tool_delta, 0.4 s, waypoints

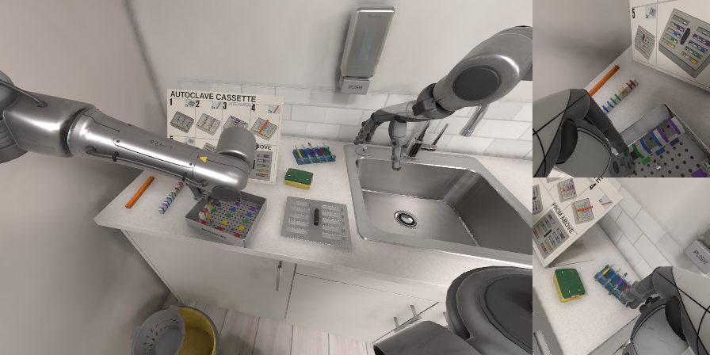R 276 280 422, 0 100 0, -31 0 95, 104, tips 9 -10 133, 25 112 135, 6 113 135, -11 113 131. L -155 424 392, 0 100 0, 93 0 -38, 0, tips 17 -41 134, 17 -63 135, 7 -49 67, -11 -47 60. Base. Head -18 41. Camera 491, 0 65 76, 100 0 0

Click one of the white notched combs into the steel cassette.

R500500500500500500500t500500500m500500500 L496506528505502500500t503472487i506530485m500500500r500501501 B500500500 E500500
